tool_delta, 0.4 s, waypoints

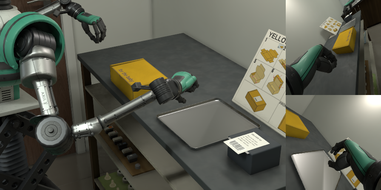R 116 718 1411, 32 83 47, 34 -56 76, 27, tips 15 26 124, 24 68 125, 7 68 125, -10 40 65, -21 39 59. L -227 722 1971, 30 94 -17, -80 34 50, 0, tips 15 -42 122, 21 -53 124, 4 -56 124, -12 -57 122, -27 -59 109. Base. Camera 1679, -2 45 89, 100 3 0

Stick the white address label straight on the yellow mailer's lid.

R406428461491480531501t500500500i501500500m500500499r500500500l500500501 L501500501500500500500t499506502i500495501m500499501r500500500l500500500 B500500500
